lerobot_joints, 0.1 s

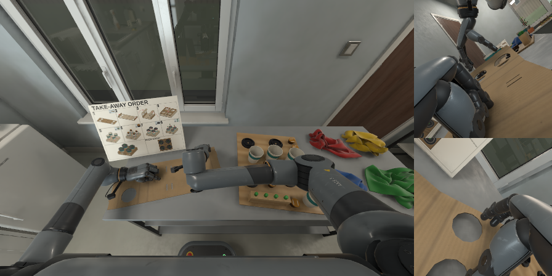R joints 52 29 -83 110 14 -96 84, 479 16 84, 4 -26 -96, 100 8 3, 96, tips 17 -11 122, 29 101 125, 6 103 125, -18 103 121. L joints -5 38 -1 87 117 -78 -94, 431 243 12, 14 -63 -76, -18 74 -65, 0, tips 23 -44 81, 23 -47 124, 6 -44 75, -13 -40 67. Torso joints 741. Base. Head 0 49. Camera 125 -2 654, 66 0 -75, 0 -100 0
{"right_j1.pos": 51.6, "right_j2.pos": 28.8, "right_j3.pos": -83.2, "right_j4.pos": 110.2, "right_j5.pos": 13.9, "right_j6.pos": -96.0, "right_j7.pos": 83.8, "right_grip.pos": 100, "right_thumb_x.pos": 16.8, "right_thumb_y.pos": -11.2, "right_thumb_z.pos": 122.3, "right_index_x.pos": 28.6, "right_index_y.pos": 101.5, "right_index_z.pos": 124.7, "right_middle_x.pos": 5.6, "right_middle_y.pos": 102.8, "right_middle_z.pos": 124.7, "right_ring_x.pos": -17.6, "right_ring_y.pos": 102.6, "right_ring_z.pos": 121.2, "left_j1.pos": -4.6, "left_j2.pos": 38.5, "left_j3.pos": -0.9, "left_j4.pos": 87.4, "left_j5.pos": 117.1, "left_j6.pos": -77.9, "left_j7.pos": -94.1, "left_grip.pos": 0, "left_thumb_x.pos": 23.2, "left_thumb_y.pos": -43.7, "left_thumb_z.pos": 80.7, "left_index_x.pos": 23.5, "left_index_y.pos": -46.9, "left_index_z.pos": 123.7, "left_middle_x.pos": 5.6, "left_middle_y.pos": -43.8, "left_middle_z.pos": 75.1, "left_ring_x.pos": -13.1, "left_ring_y.pos": -40.1, "left_ring_z.pos": 66.8, "t1.pos": 741.2, "forward.pos": 0.0, "left.pos": 0.0, "turn_left.pos": 0.0, "pan.pos": 0.0, "tilt.pos": 48.7}

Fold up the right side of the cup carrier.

{"right_j1.pos": 51.6, "right_j2.pos": 32.8, "right_j3.pos": -80.9, "right_j4.pos": 113.1, "right_j5.pos": 17.8, "right_j6.pos": -90.2, "right_j7.pos": 78.3, "right_grip.pos": 75, "right_thumb_x.pos": 16.8, "right_thumb_y.pos": 4.8, "right_thumb_z.pos": 123.3, "right_index_x.pos": 27.0, "right_index_y.pos": 89.7, "right_index_z.pos": 125.4, "right_middle_x.pos": 5.6, "right_middle_y.pos": 90.8, "right_middle_z.pos": 124.7, "right_ring_x.pos": -16.6, "right_ring_y.pos": 91.6, "right_ring_z.pos": 121.2, "left_j1.pos": -4.2, "left_j2.pos": 38.0, "left_j3.pos": -1.6, "left_j4.pos": 85.8, "left_j5.pos": 116.2, "left_j6.pos": -77.8, "left_j7.pos": -95.1, "left_grip.pos": 0, "left_thumb_x.pos": 23.3, "left_thumb_y.pos": -44.6, "left_thumb_z.pos": 80.8, "left_index_x.pos": 22.5, "left_index_y.pos": -30.4, "left_index_z.pos": 115.9, "left_middle_x.pos": 5.6, "left_middle_y.pos": -43.8, "left_middle_z.pos": 75.0, "left_ring_x.pos": -13.0, "left_ring_y.pos": -39.8, "left_ring_z.pos": 67.1, "t1.pos": 740.5, "forward.pos": 0.0, "left.pos": 0.0, "turn_left.pos": 0.0, "pan.pos": 0.0, "tilt.pos": 48.7}
